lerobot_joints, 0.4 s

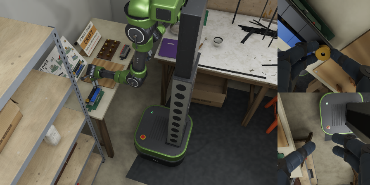R joints -76 -37 136 -39 -87 -107, 195 -77 1051, 0 0 -100, -100 -1 0, 27, tips 0 -22 146, 12 21 147, -12 22 146. L joints -7 2 77 31 -50 126, 507 128 875, -1 1 -100, 70 -72 -1, 17, tips 0 18 145, 12 -16 147, -12 -17 146. Torso joints 840. Base. Camera -238 1089 2369, 23 -54 -81, -94 -34 -4
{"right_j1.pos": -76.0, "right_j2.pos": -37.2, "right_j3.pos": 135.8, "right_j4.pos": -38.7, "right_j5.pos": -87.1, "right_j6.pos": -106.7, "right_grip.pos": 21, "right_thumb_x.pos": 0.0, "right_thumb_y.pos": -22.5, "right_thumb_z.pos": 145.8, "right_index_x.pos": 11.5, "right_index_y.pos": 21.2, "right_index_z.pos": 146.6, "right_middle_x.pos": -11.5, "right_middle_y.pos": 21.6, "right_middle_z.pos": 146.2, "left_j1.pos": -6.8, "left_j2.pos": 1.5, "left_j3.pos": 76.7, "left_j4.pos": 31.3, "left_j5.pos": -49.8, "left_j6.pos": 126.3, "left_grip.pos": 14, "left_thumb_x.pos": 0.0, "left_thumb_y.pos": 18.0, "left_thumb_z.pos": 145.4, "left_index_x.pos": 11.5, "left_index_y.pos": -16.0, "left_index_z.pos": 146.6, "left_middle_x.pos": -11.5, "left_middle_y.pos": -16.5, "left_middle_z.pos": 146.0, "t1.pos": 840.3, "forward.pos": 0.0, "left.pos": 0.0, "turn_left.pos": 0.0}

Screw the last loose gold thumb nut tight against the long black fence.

{"right_j1.pos": -76.1, "right_j2.pos": -37.2, "right_j3.pos": 135.8, "right_j4.pos": -38.8, "right_j5.pos": -87.2, "right_j6.pos": -106.6, "right_grip.pos": 21, "right_thumb_x.pos": 0.0, "right_thumb_y.pos": -21.9, "right_thumb_z.pos": 145.2, "right_index_x.pos": 11.5, "right_index_y.pos": 20.8, "right_index_z.pos": 146.8, "right_middle_x.pos": -11.5, "right_middle_y.pos": 22.0, "right_middle_z.pos": 146.3, "left_j1.pos": -3.5, "left_j2.pos": 12.4, "left_j3.pos": 63.0, "left_j4.pos": 38.8, "left_j5.pos": -86.5, "left_j6.pos": 70.5, "left_grip.pos": 1, "left_thumb_x.pos": 0.0, "left_thumb_y.pos": 4.3, "left_thumb_z.pos": 140.1, "left_index_x.pos": 11.5, "left_index_y.pos": -7.7, "left_index_z.pos": 142.8, "left_middle_x.pos": -11.5, "left_middle_y.pos": -9.1, "left_middle_z.pos": 143.0, "t1.pos": 840.4, "forward.pos": 0.0, "left.pos": 0.0, "turn_left.pos": 0.0}
